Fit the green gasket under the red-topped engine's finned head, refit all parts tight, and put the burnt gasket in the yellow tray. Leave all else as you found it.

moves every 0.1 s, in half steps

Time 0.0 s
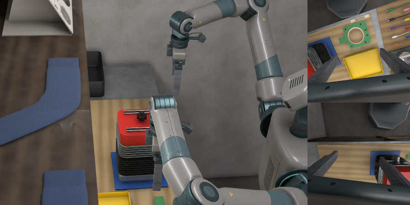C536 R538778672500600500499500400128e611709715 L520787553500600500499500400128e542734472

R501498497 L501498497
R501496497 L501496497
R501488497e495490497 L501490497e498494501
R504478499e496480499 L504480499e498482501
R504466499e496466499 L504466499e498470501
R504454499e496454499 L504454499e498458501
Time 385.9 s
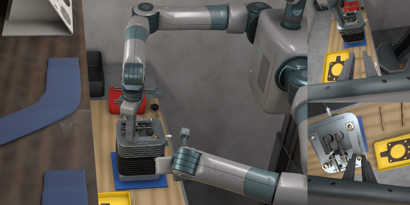C536 R497793604500600499465499406016e506716689 L528769542489571570599500515024e617718471

R501498504500656500500
R501498504500656500500
R501498504500656500500
R501498504500658500500
R501498506500658500500
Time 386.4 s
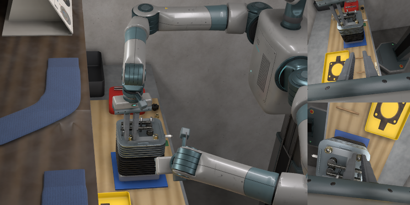C536 R497793604499600500401499483016e506717689 L528769542489571570599500515024e617718471

R501498506500658500500
R501498506500656500500
R503498507500656498500
R503498507500650498500
R503498505500626500500e501502494
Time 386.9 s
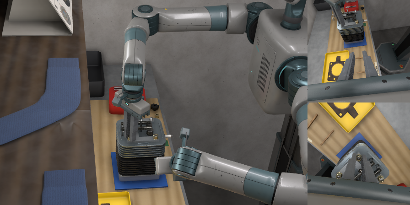C536 R497793604500600500435500576016e506718689 L528769542489571570599500515024e617718471

R503498505500594500500
R503498505502570500500
R503498505502556500500
R503498505500552500500
R503498505500550500500
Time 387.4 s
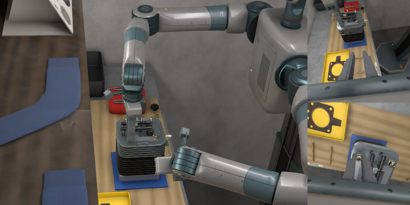C536 R497793604500600500483500599016e506718689 L528769542489571570599500515024e617717471

R503498505500548500500
R503498505500548500500
R503498505500548500500
R503498505500550498500
R503498505500550498500
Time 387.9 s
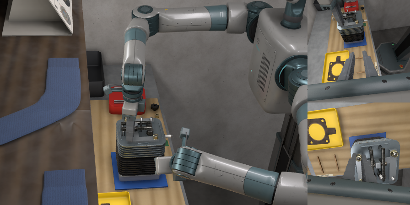C536 R497793604500600500515500599016e506718689 L528769542489571570599500515024e617717471

R502498502500498500500
hold
hold
hold
hold
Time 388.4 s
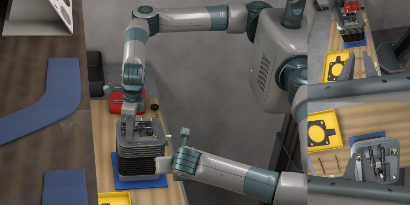C536 R497793604500600500516500599016e506719689 L528769542489571570599500515024e617717471

R504498503500516500500
R504498503500534500500
R504498503500536500500
hold
hold
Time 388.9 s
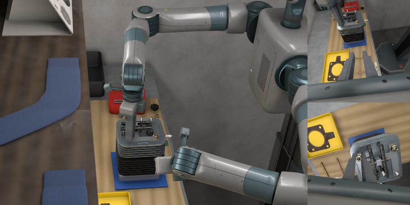C536 R497793604500600500528500596016e506719689 L528769542489571570599500515024e617717471

hold
hold
hold
R502498502500504500511
hold
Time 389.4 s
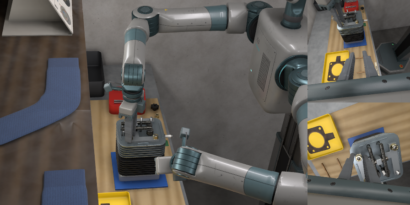C536 R497793604500600500531500595027e506719688 L528769542489571570599500515024e617717471

hold
hold
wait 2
R501478504
R503454505500498500500
R504420511500488502500
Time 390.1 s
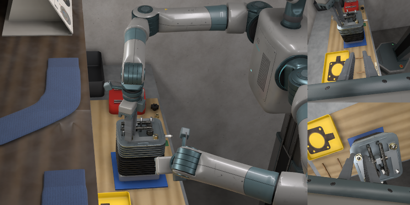C536 R497791604500600500532500595027e506718689 L528769542489571570599500515024e617717471

R507402521500474502500
R515408547498446500500
R523430576500416500500
R531456604500388498500
R535478625500370500500
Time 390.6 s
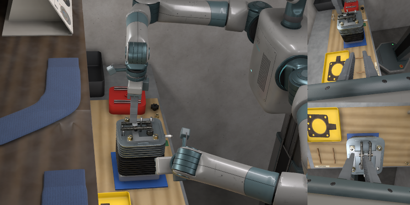C536 R499776613499600500494500600027e506709699 L528769542489571570599500515024e617717471

R538496637500360498500
R541508640500354498500
R541520640500352498500e527514630
R542532638500352500500
R540544634500352500500
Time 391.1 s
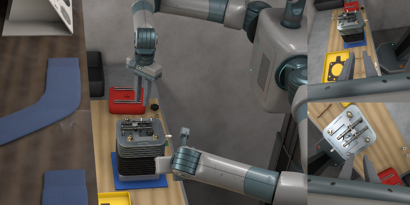C536 R506778639499600499415500552027e510711725 L528769542489571570599500515024e617718471

R538554631500352500500
R539564627502352498500
R538572623502354498500e554536611
R536576619502354498500e558534608
R535576615500356500500e563528603
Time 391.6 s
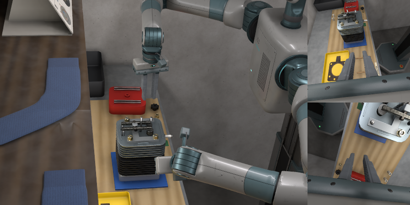C536 R513790663500600500409500458027e520718748 L528769542489571570599500515024e617718471

R533578612500358500500e566526597
R533578612500358500500
R533578612500360500500
R533578612500360500500e576512587
R533580612500362500500e575506578
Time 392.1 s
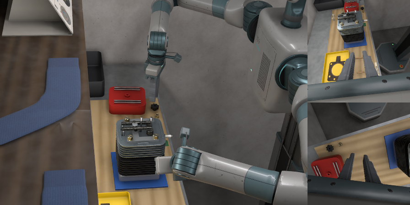C536 R519806684500600500480500402027e534722767 L528769542489571570599500515024e617717471

R534582610500364500500e574502572
R531588604500384500500e571510564
R528594593500408500500e563518552
R522590570500440502500e544524531
R515578545502466502500
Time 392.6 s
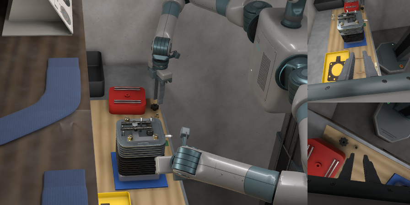C536 R524823703501600500551499414027e547724779 L528769542489571570599500515024e617718471

R507554521
hold
R502512502500498500500
hold
hold
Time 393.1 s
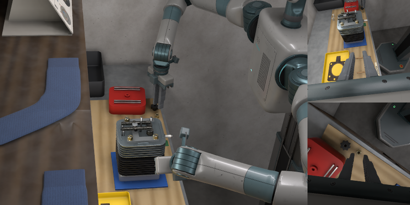C536 R525830706500600500557500418027e548727780 L528769542489571570599500515024e617717471

hold
R502516500500502500500
R502536500500504500500
R502558500
R502568500500504500500
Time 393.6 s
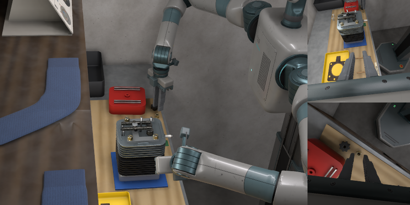C536 R525834706500600500556500417027e548729779 L528769542489571570599500515024e617717471

R502564500
R502550500
hold
R502514500
hold
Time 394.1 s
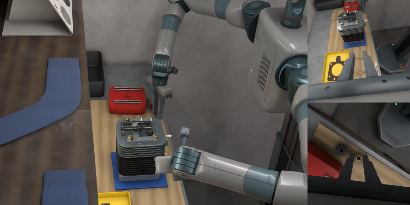C536 R525844706500600500555500416027e546734777 L528769542489571570599500515024e617717471

hold
hold
R502498502500500502473
hold
hold
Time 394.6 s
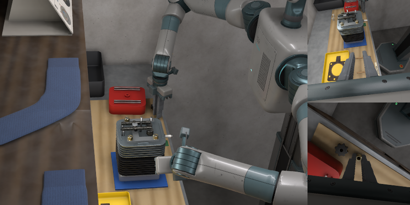C536 R525844706500600500555500416016e547734777 L528769542489571570599500515024e617717471

R502498500
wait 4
R500498500
hold
hold
R502480498
R501456494
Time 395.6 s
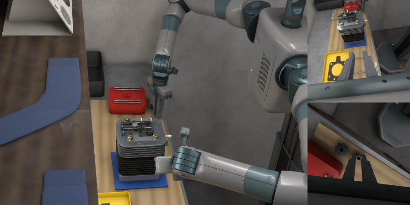C536 R525843706500600500555500416016e546734777 L528769542489571570599500515024e617717471

R499424478500496500500
R497400455500492500500e472458486
R495388430500486498500
R490384409500478498500
R488384395500470498500
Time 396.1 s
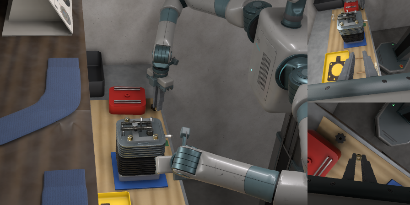C536 R524826697500600500560500420016e541727774 L528769542489571570599500515024e617717471

R487386389500464500500
R489388387500458500500
R489388387500454500500e418440404
R489388387500452500500
R489390387500450500500
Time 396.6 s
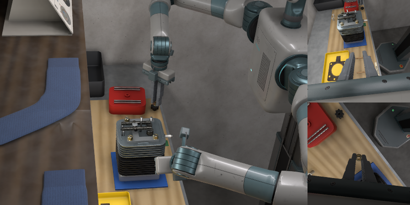C536 R521804675500600500579501439016e526717757 L528769542489571570599500515024e617717471

R487390387500450500500
R489392389500450500500
R490402395498452500500
R491418403498456500500e462444405
R491442401498460500500
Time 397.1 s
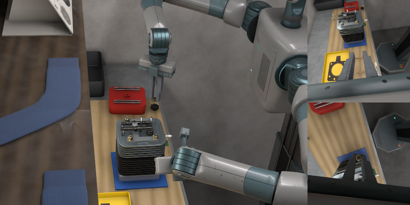C536 R518785654500600500595500468016e515705738 L528769542489571570599500515024e617717471

R487464399498466500500
R489494401500474500500
R489518411500482500500
R493536438500488502500
R497544467498494502500
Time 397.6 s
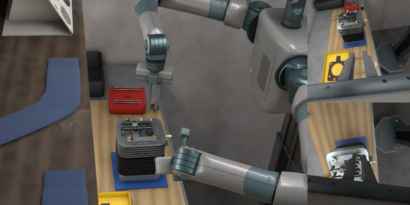C536 R516783635500600501599500485016e509704719 L528769542489571570599500515024e617717471

R502534490
hold
hold
R502502502
hold
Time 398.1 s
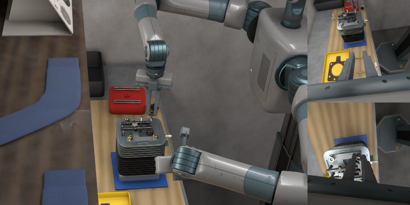C536 R516788634500600500599500486016e508707718 L528769542489571570599500515024e617717471

hold
hold
hold
R503498505
R503498505
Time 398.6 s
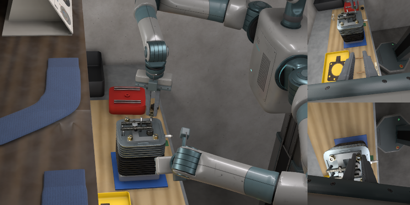C536 R515788634500600500599500486016e508707718 L528769542489571570599500515024e617717471

R503498505
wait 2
R501500504
R501502504
R501506504
R501510504
R501514504
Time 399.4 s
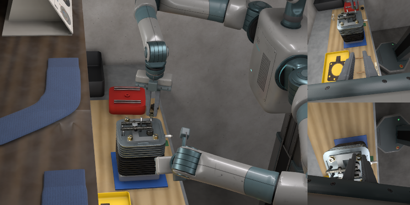C536 R516789634500600500599500486016e508708718 L528769542489571570599500515024e617717471

R502514502
R504514503
R504512503
hold
hold
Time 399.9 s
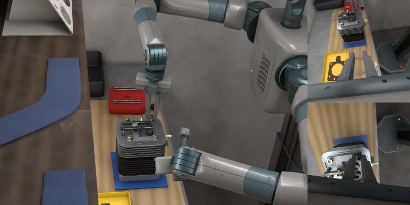C536 R516791634500600500599500486016e508709718 L528769542489571570599500515024e617717471

hold
R501500504500546500500
R501500504500592500500e499502494
R501500504500632500500 Le494502501
R501500504500648500500e499506494
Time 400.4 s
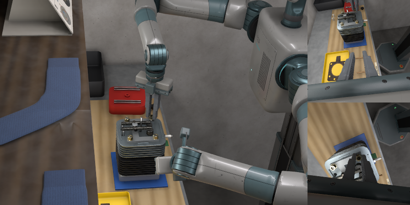C536 R516791634499600500588500453016e508710718 L528769542489571570599500515024e617717471

R501500504502654500500 Le494510501
R501500504502656500500e499506496
R501500504500658500500
R501500504500658500500e498506498
R501500504500658500500
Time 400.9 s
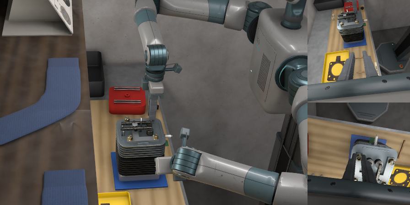C536 R516791634500600500505500400016e508711718 L528769542489571570599500515024e617718471

R501500506500656500500e498506498
R501500506500656500500
R501500506500656498500
R501500506500658498500e500508500
R501500506500658498500
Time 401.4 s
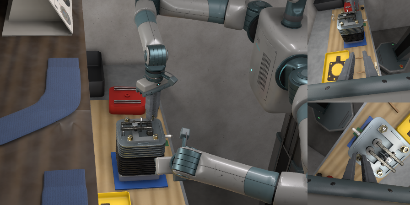C536 R516791634500600500417500445016e508713718 L528769542489571570599500515024e617717471

R503500507502658500500
R503500507502658500500
R503500507502658500500e498506498
R503500507502656498500 Le494500501
R503500507502656498500
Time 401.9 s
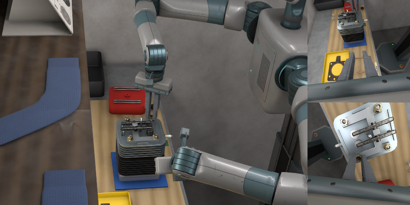C536 R515792634500600499410500544016e508714719 L528769542489571570599500515024e617718471

R503500507502656498500
R503500507502658500500
R505500507500658500500
R505500507500658500500
R505500507500656498500
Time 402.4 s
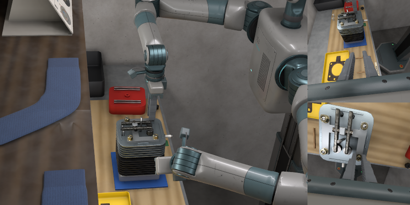C536 R515792634500600499493501600016e509715719 L528769542489571570599500515024e617717471

R505500505500656498500e500514498
R503500505500656498500
R503500505500656498500
R503500505500624498500e500510498
R503500505500580498500
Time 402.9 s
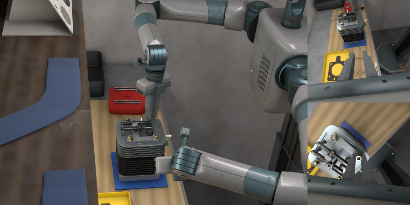C536 R515792634499600499581501559016e509718719 L528769542489571570599500515024e617717471

hold
hold
hold
hold
R503500505500454500510
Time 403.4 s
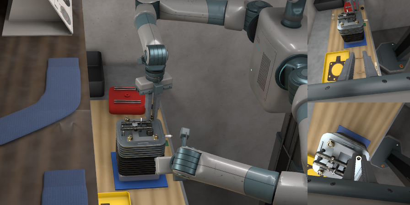C536 R515792634500600499589501545016e509718719 L528769542489571570599500515024e617717471

R503500505500408500509
R503500505500368500500e499490496
R502498502500352500500
R502498500500346500500
R502498500500344500500
